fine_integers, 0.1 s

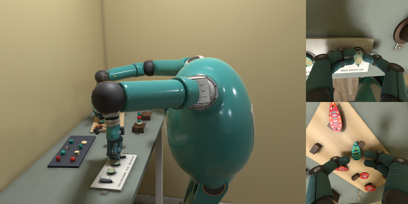R 514 -205 30, 1 1 -100, 90 -44 0, 29, tips 0 -24 129, 12 23 131, -12 23 130. L 324 178 22, -6 -9 -99, -2 -100 9, 15, tips 0 21 130, 12 -11 131, -12 -13 131. Base. Camera -1 1184 577, 16 -94 -30, -99 -17 -1
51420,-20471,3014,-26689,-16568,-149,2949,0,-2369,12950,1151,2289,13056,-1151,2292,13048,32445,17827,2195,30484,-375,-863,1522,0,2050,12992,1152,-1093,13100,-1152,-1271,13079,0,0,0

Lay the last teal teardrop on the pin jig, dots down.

51420,-20474,2072,-26696,-16569,-173,2979,0,-2362,12952,1152,2290,13075,-1152,2333,13126,32446,17828,2203,30485,-376,-860,31,0,1751,12844,1152,-841,12940,-1151,-1055,12966,2,0,0
